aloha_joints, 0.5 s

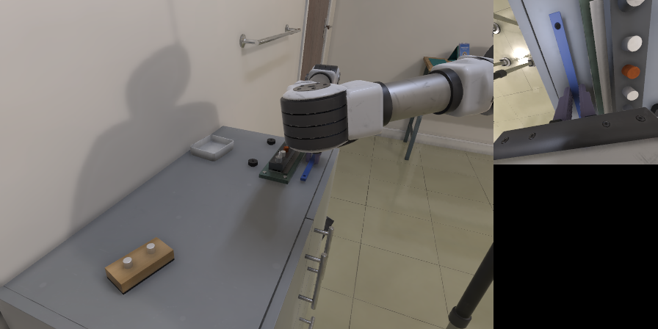R joints -53 81 100 128 103 88 2, 602 -79 21, 0 0 -100, 98 20 0, 13. Torso joints 645. Base. Camera 322 676 419, 49 -73 -48, -82 -57 3
[-0.920, 1.420, 1.738, 2.232, 1.789, 1.536, 0.036, 0.12, 0.645, 0.000, 0.000, 0.000]

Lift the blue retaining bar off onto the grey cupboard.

[-0.920, 1.412, 1.760, 2.227, 1.811, 1.524, 0.037, 0.28, 0.645, 0.000, 0.000, 0.000]
